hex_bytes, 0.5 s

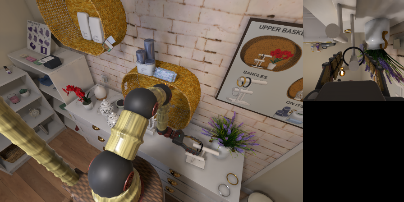R 327 932 484, 89 21 -40, 41 -1 91, 77. Base. Camera 1113, 0 70 71, 100 0 0

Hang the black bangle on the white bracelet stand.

7F78087F98087FE7FB49F800800800
